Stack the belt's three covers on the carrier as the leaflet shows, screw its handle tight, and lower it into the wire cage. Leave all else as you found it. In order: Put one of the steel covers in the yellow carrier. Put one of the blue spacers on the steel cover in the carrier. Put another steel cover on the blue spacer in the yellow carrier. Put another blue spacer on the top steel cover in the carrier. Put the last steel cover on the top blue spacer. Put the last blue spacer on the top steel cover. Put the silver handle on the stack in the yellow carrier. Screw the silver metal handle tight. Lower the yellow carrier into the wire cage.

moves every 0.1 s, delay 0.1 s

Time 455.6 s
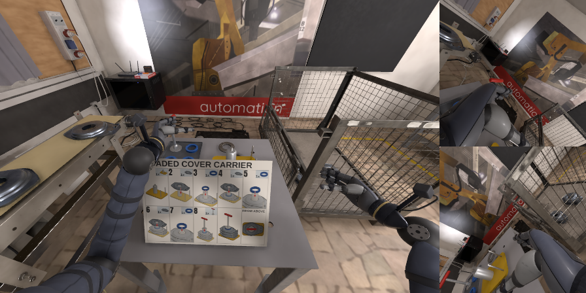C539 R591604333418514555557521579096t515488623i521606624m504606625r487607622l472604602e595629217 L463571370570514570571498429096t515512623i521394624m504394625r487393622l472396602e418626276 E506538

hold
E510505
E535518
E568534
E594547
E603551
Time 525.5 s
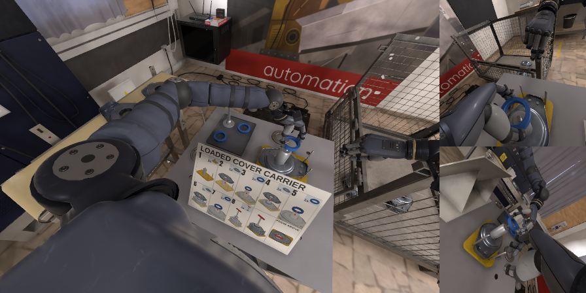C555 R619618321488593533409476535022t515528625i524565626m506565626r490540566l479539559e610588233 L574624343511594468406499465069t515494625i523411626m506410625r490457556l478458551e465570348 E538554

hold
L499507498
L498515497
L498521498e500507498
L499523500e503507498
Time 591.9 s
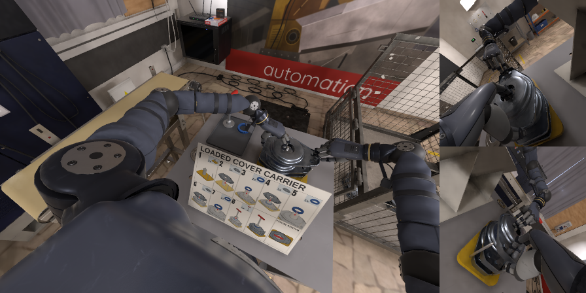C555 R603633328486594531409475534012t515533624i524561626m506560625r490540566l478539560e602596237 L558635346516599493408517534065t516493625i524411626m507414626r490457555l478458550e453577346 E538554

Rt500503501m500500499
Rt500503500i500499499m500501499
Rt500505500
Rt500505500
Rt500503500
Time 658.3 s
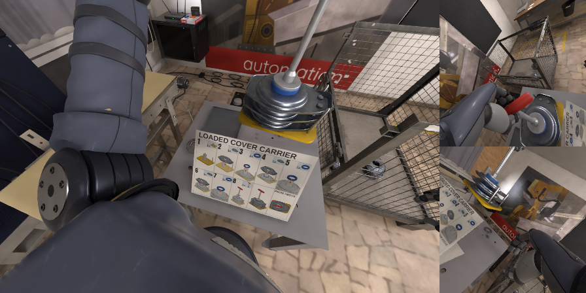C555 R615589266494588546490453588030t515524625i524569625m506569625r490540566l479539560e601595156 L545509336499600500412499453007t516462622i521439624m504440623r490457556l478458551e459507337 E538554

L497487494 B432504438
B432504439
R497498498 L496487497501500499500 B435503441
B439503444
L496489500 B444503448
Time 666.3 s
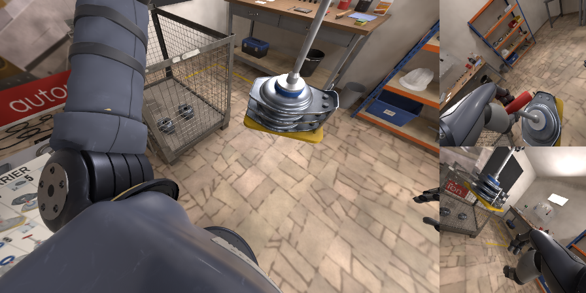C555 R615589266495588546490453588030t515524625i524569625m506569625r490540566l479539560e601595156 L544509336499600500412499453008t517461622i522436625m504439625r490457556l478458551e459507337 E538554

hold
B500501501
B501501502
hold
B502501502
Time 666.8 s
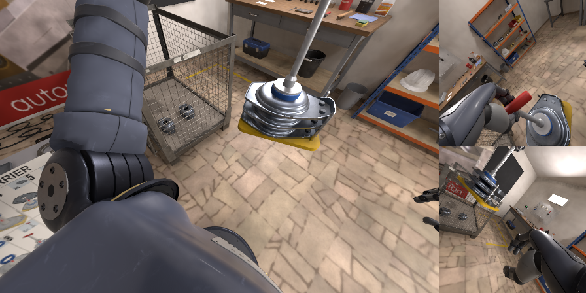C555 R615588266495588547490453588030t515524625i524569625m506569625r490540566l479539560e601595156 L544509336499600500412499453008t518460622i522436625m504438625r490457556l478458551e459507337 E538554

B502501502
B502501502
B502501502
B503501503
B503501504
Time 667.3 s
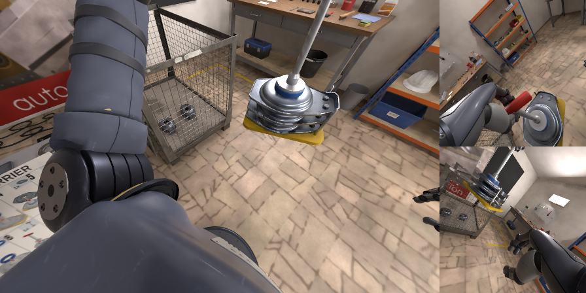C555 R615589266495588546490453588030t515524625i524569625m506569625r490540566l479539560e601595156 L544509336499600500412499453008t517461622i522436625m504439625r490457556l478458551e459507337 E538554

B504501504
B504501504
B504501503
B504501504
B504501505
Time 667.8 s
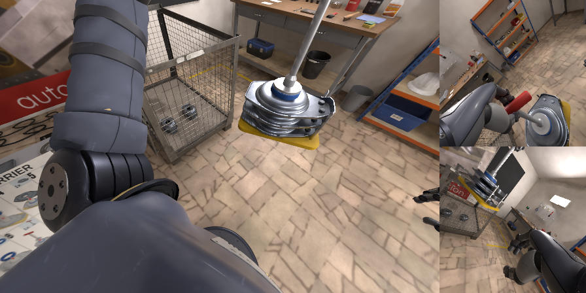C555 R615589266495588546490453588030t515524625i524569625m506569625r490540566l479539560e601595156 L544509336499600500412499453008t518460622i522436625m504439625r490457556l478458551e459507337 E538554

B505501505
B505501505
B505501505
B505501506
B506501506
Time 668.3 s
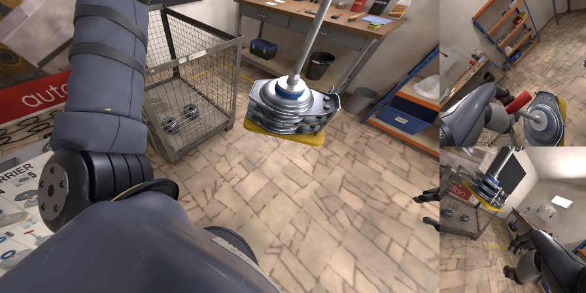C555 R615589266495588546490453588030t515524625i524569625m506569625r490540566l479539560e601595156 L544509336499600500412499453008t517460622i522436625m504439625r490457556l478458551e459507337 E538554

B506501506
B505501505
B505501506
B505501506
B506501506
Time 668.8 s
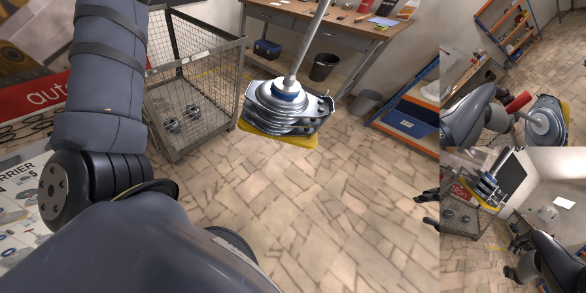C555 R615589266495588546490453588030t515524625i524569625m506569625r490540566l479539560e602595157 L544509336499600500412499453008t517460622i522436625m504439625r490457556l478458551e459507337 E538554

B506501506
B506501506
B505501506
B505501506
B505501506
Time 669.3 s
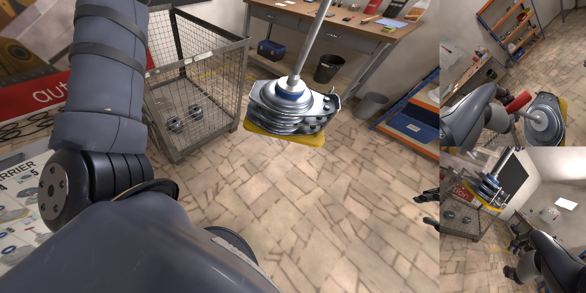C555 R615589266495588546490453588030t515524625i524569625m506569625r490540566l479539560e601595156 L544509336499600500412499453008t517460622i522436625m504438625r490457556l478458551e459507337 E538554

B505501506
B505501506
B505501506
B504501505
B504501504
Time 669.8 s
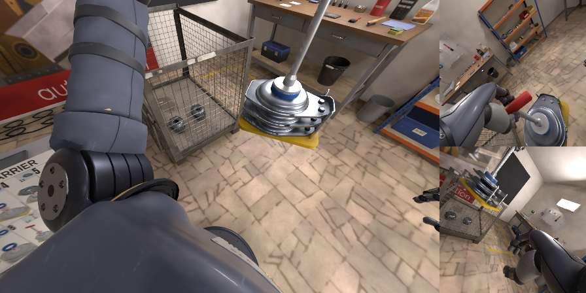C555 R615589266495588546490453588030t515524625i524569625m506569625r490540566l479539560e601595156 L544509336499600500412499453008t517460622i522436625m504439625r490457556l478458551e459507337 E538554

B504501505
B504501505
B503501504
B503501503
B503501503
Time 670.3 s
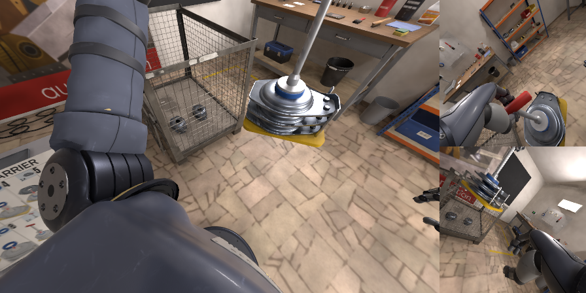C555 R615589266495588546490453588030t515524625i524569625m506569625r490540566l479539560e601595156 L544509336499600500412499453008t518460622i522436625m504438625r490457556l478458551e459507337 E538554

B502501503
B502501503
hold
B501501502
hold
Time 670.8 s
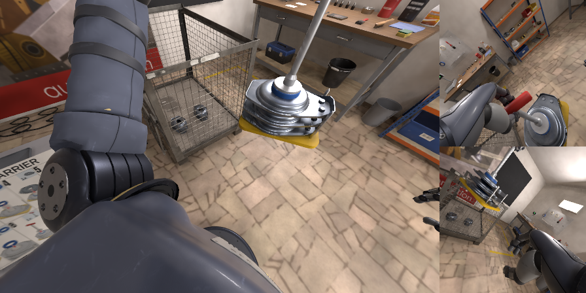C555 R615589266495588547490453588030t515524625i524569625m506569625r490540566l479539560e601595156 L544509336499600500412499453008t517460622i522436625m504439625r490457556l478458551e459507337 E538554

hold
B504501505
B514501516
B528501530
R499500502 B541502540
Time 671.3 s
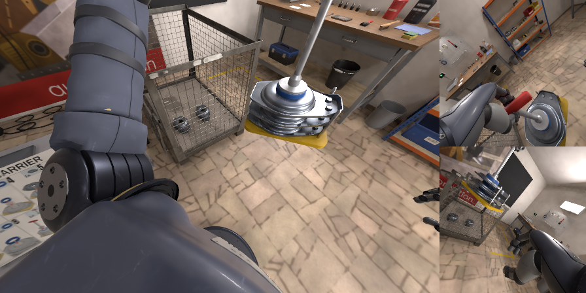C555 R615588267495588547490453588030t515524625i524569625m506569625r490540566l479539560e601596158 L545508336499600500412499453008t517461622i522436625m504438625r490457556l478458551e460507339 E538554

R500501503 L499491504 B550502549
B554502555
B553502554
B546501549
L496487495501500498500 B534501536
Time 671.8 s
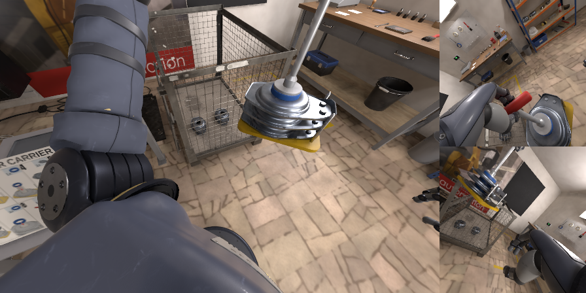C555 R614589266494588546490453588030t515524625i524569625m506569625r490540566l479539560e601595156 L544509336499600500412499453008t517460622i522436625m504438625r490457556l478458551e459507337 E538554

B520500520
hold
R497496489 L496484482 B500500500
Le499497498 B500500503
B502500506
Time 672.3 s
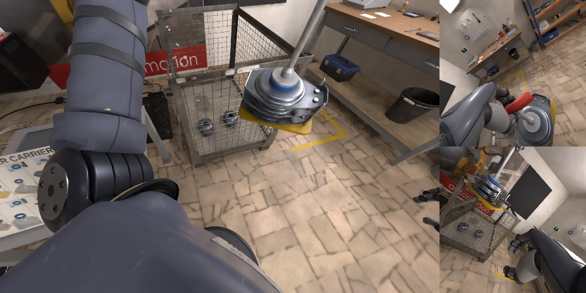C555 R614589266494589546490454588030t515524625i524569625m506569625r490540566l479539560e600595154 L544509337499600500412499452009t517461622i522436625m503439624r490457556l478458551e458507336 E538554

B503500507
L501491503 B505500508
B506500508
B507500508
B508500508
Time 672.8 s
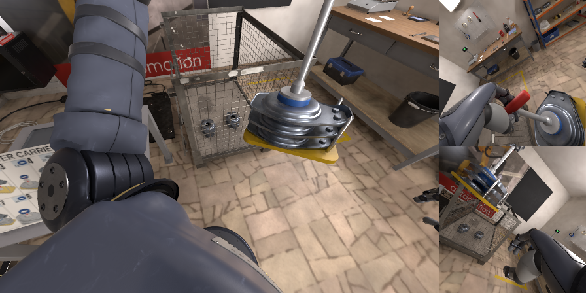C555 R615589266495588547490453588030t515524625i524569625m506569625r490540566l479539560e601595156 L544508336499600499412499453008t517460621i522436625m504437626r490457556l478458551e459507337 E538554

B508500509
B509500509
B509500511
B510500511
B510500511
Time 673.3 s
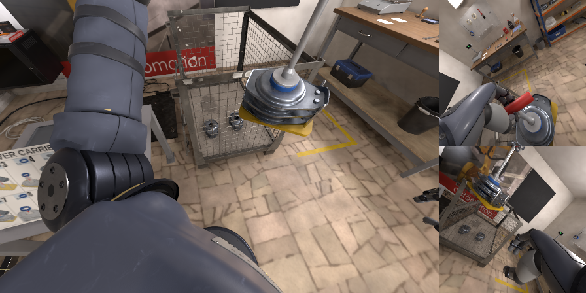C555 R615589266495588546490453588030t515524625i524569625m506569625r490540566l479539560e601595156 L544509337499600500412500452009t517461622i522436625m503439624r490457556l478458551e459507336 E538554

B510500512
B511500513
B511500513
B511500512
B511500512
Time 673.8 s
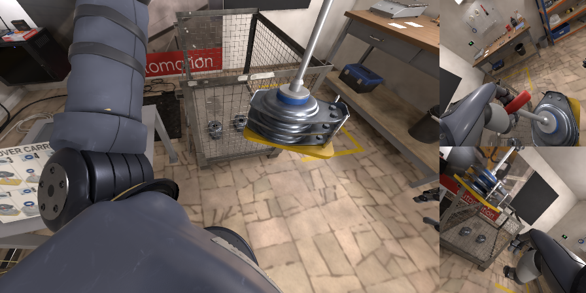C555 R615589266495588547490453588030t515524625i524569625m506569625r490540566l479539560e601595157 L544508336499600500412499453008t517460622i522436625m504438626r490457556l478458551e459507338 E538554

B510500513
B510500512
B509500512
B509500510
B508500510
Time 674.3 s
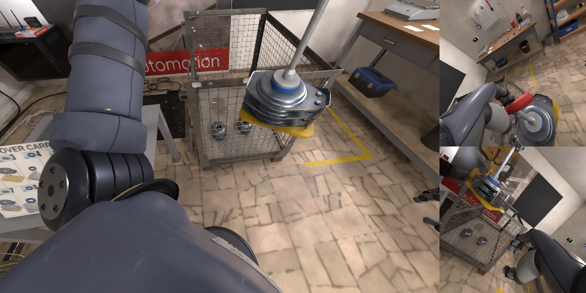C555 R615589266495588546490453588030t515524625i524569625m506569625r490540566l479539560e601595156 L544509337500600500412500452009t517461622i522436625m503439624r490457556l478458551e459507337 E538554

B508500509
B507500509
B506500508
B505500507
B504500505
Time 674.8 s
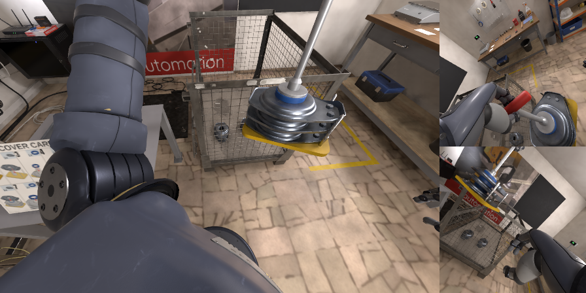C555 R615589266495588547490453588030t515524625i524569625m506569625r490540566l479539560e601595157 L544509336499600500412499453008t517460622i522436625m504438626r490457556l478458551e459507337 E538554

B503500504
B502500503
hold
hold
B500500500
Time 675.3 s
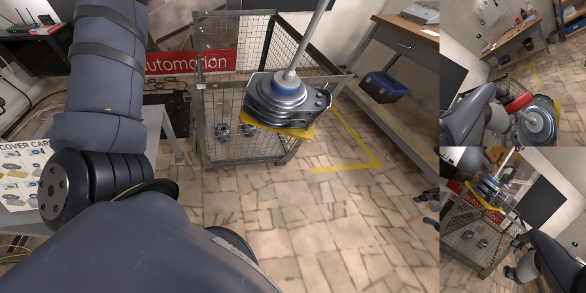C555 R615589266495588546490453588030t515524625i524569625m506569625r490540566l479539560e601595156 L544509337499600500412500453009t517461622i522436625m503439624r490457556l478458551e459507337 E538554

B501500501
hold
B502500502
B502500503
B502500503
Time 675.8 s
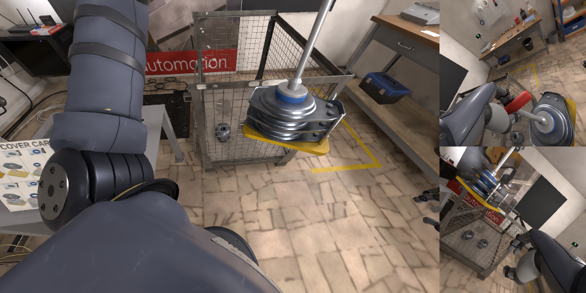C555 R615589266495588547490453588030t515524625i524569625m506569625r490540566l479539560e601595157 L544509336499600500412499453009t517460622i522436625m504438626r490457556l478458551e459507337 E538554

B503500503
B503500503
B503500504
B503500504
B504500504
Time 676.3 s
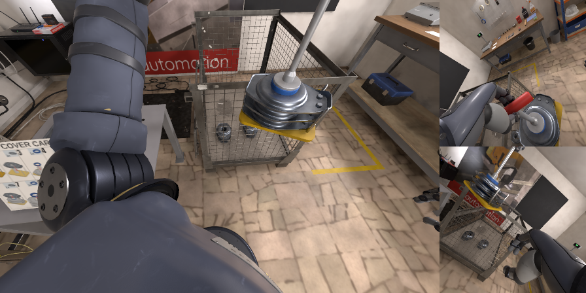C555 R615589266495588546490453588030t515524625i524569625m506569625r490540566l479539560e601595156 L544509336499600500412499453009t517461622i522436625m504439625r490457556l478458551e459507337 E538554

B504500504
B504500505
B505500506
B505500506
B505500506
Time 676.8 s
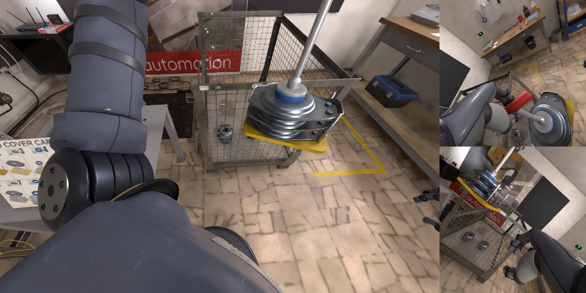C555 R615589266495588547490453588030t515524625i524569625m506569625r490540566l479539560e601595157 L544509336499600500412499453009t517461622i522436625m504438625r490457556l478458551e459507337 E538554

B505500506
B505500506
B505500506
B505500506
B506500506
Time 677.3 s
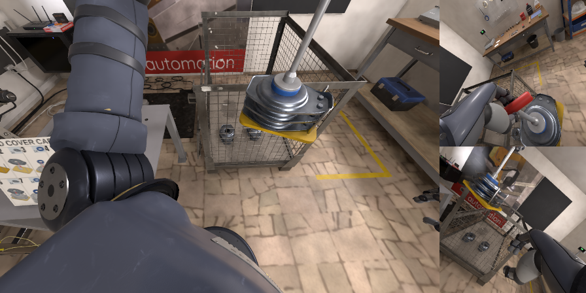C555 R615589266495588546490453588030t515524625i524569625m506569625r490540566l479539560e601595156 L544509336499600500412499453009t517461622i522436625m504439625r490457556l478458551e459507337 E538554

B506500506
B505500507
B505500507
B506500507
B506500506
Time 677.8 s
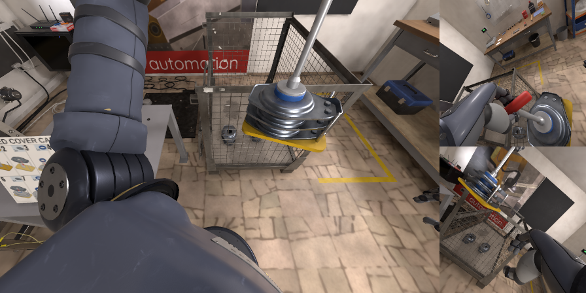C555 R615589266495588547490453588030t515524625i524569625m506569625r490540566l479539560e601595156 L544509336499600500412499453009t517461622i522436625m504438625r490457556l478458551e459507337 E538554

B505500506
B505500506
B505500506
B505500506
B505500506
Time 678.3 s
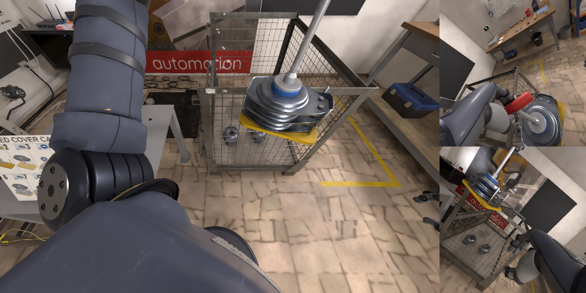C555 R615589266495588546490453588030t515524625i524569625m506569625r490540566l479539560e601595156 L544509336499600500412500453009t517461622i522436625m504439625r490457556l478458551e459507337 E538554

B504500505
B504500505
B504500505
B504500505
B504500504
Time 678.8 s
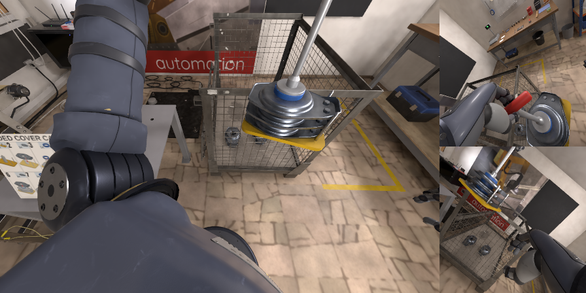C555 R615589266495588547490453588030t515524625i524569625m506569625r490540566l479539560e601595156 L544509336499600500412499453009t517461622i522436625m504438625r490457556l478458551e459507337 E538554

B503500504
B503500503
B502500503
B502500503
B502500502
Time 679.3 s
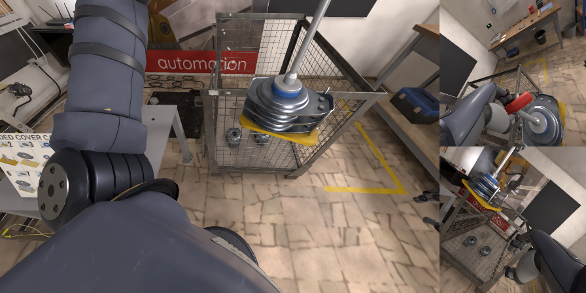C555 R615589266495588546490453588030t515524625i524569625m506569625r490540566l479539560e601595156 L544509336499600500412500453009t517461622i522436625m504439625r490457556l478458551e459507337 E538554

B502500501
B501500501
hold
hold
B505500506
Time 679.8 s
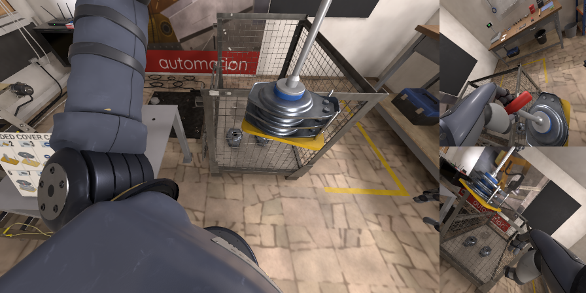C555 R615589266495588547490453588030t515524625i524569625m506569625r490540566l479539560e601595156 L544509336499600500412499453009t517461622i522436625m504438625r490457556l478458551e459507337 E538554

B516500519
B531501537
R500500503 L499490503 B544502551
B552502560
R499500502 L497490503 B554503563
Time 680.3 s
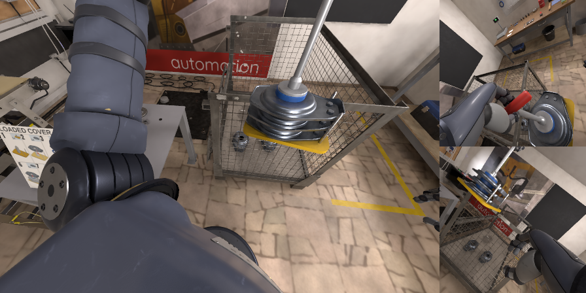C555 R615588267495588547490453587030t515524625i524569625m506569625r490540566l479539560e601596158 L544508336500600500412500453009t517460622i522436625m504438626r490457556l478458551e459507338 E538554

B552503562
B544502551
L496487494 B531501535
B516500518
R497496490 B505500505
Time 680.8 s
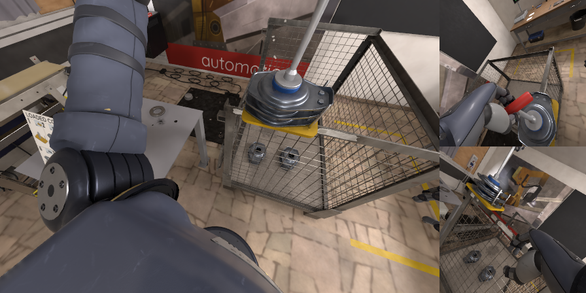C555 R614589266494589546490454588030t515524625i524569625m506569625r490540566l479539560e601595154 L544509337499600500412499452009t518462622i522436625m503439624r490457556l478458551e458507335 E538554

L496483481 B500500501
L496483482e500497498 B501500502
Le499497498 B503500504
Le498498499 B504500505
Le497498499 B505500507
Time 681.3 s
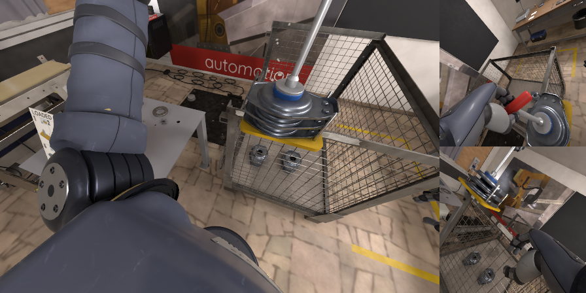C555 R615588267495588547490453588030t515524625i524569625m506569625r490540566l479539560e602595158 L545508336500600500412500453009t517460622i522436625m504438626r490457556l478458551e460507339 E538554

Le497498499 B506500508
R497498497 L495488499e496498499 B507500509
Le496498499 B508500510
B509500510
B509500511
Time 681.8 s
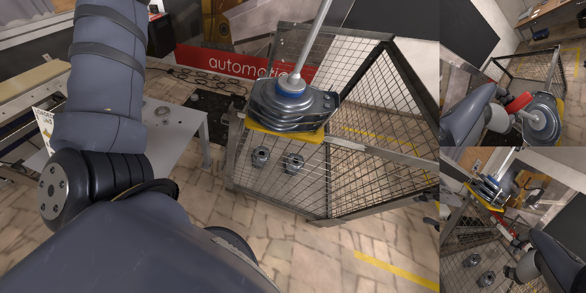C555 R615588266495588547490453588030t515524625i524569625m506569625r490540566l479539560e601595156 L545509336500600500412500453009t518461622i522436625m504439624r490457556l478458551e459507337 E538554

B509500511
B510500511
B511500512
B511500513
B511500513
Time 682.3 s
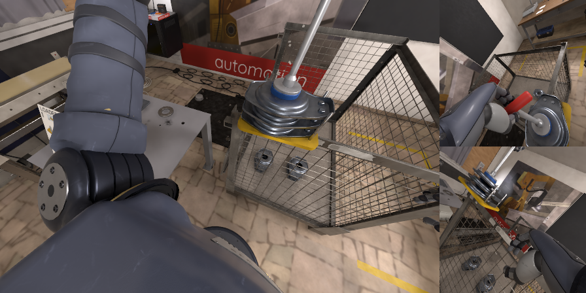C555 R615588266495588547490453588030t515524625i524569625m506569625r490540566l479539560e601595157 L544509336499600500412500453009t517461622i522436625m504438625r490457556l478458551e459507337 E538554

B511500513
B511500513
B510500513
B510500512
B510500512
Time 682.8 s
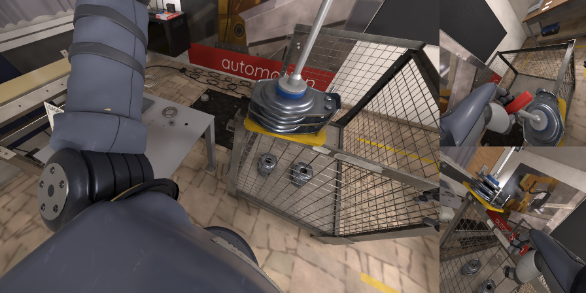C555 R615589266495588547490453588030t515524625i524569625m506569625r490540566l479539560e602595157 L545509336500600500412500453009t517461622i522436625m504438625r490457556l478458551e459507337 E538554

B509500511
B509500510
B508500509
B507500509
B507500508
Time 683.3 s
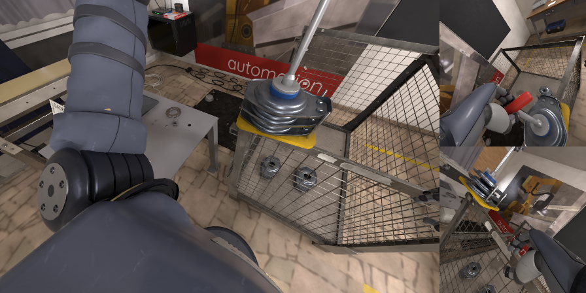C555 R615589266495588546490453588030t515524625i524569625m506569625r490540566l479539560e601595156 L544509336499600500412499453009t517461622i522436625m504438625r490457556l478458551e459507337 E538554

B506500507
B505500506
B504500505
B503500503
B502500502
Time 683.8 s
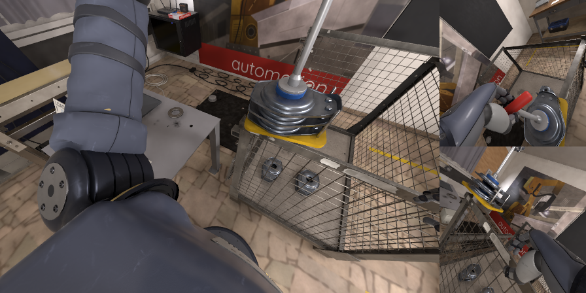C555 R615589266495588546490453588030t515524625i524569625m506569625r490540566l479539560e601595156 L545509336500600500412500453009t517461622i522436625m504438625r490457556l478458551e459507337 E538554

hold
hold
B501500500
B502500502
B502500503
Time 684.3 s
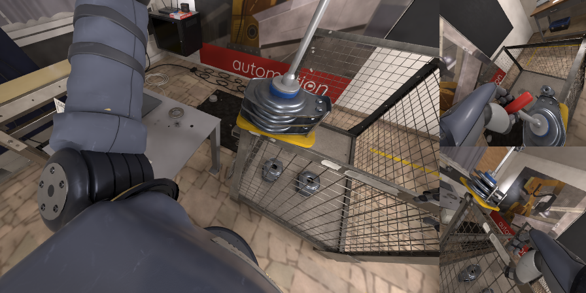C555 R615589266495588546490453588030t515524625i524569625m506569625r490540566l479539560e601595156 L544509336499600500412500453009t517461622i522436625m503439625r490457556l478458551e459507337 E538554

B503500504
B504500505
B505500506
B505500506
B505500506
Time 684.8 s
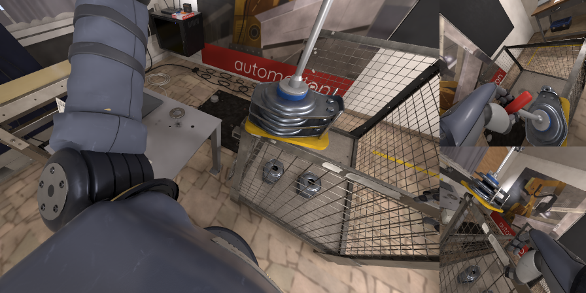C555 R615589266495588547490453588030t515524625i524569625m506569625r490540566l479539560e601595156 L545509336500600500412500453009t517461622i522436625m504438625r490457556l478458551e459507337 E538554

B505500506
B505500506
B505500506
B505500505
B504500505
